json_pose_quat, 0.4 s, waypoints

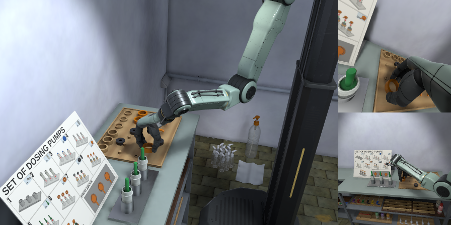R 513 332 74, 0 0 -100, 87 -49 0, 38, tips 20 24 149, 31 80 150, 8 82 150, -14 49 71. Camera 267 1446 883, 13 -86 -50, -98 -17 4
{"arm": {"position": [0.513, 0.332, 0.074], "rotation": [0.000, -0.864, -0.504, -0.003], "gripper": 0.038, "thumb": [0.020, 0.024, 0.149], "index": [0.031, 0.080, 0.150], "middle": [0.008, 0.082, 0.150], "ring": [-0.014, 0.049, 0.071]}}

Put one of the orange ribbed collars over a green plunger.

{"arm": {"position": [0.514, 0.375, 0.151], "rotation": [-0.001, -0.819, -0.573, 0.000], "gripper": 0.023, "thumb": [0.021, 0.041, 0.146], "index": [0.030, 0.073, 0.148], "middle": [0.007, 0.074, 0.147], "ring": [-0.014, 0.051, 0.068]}}
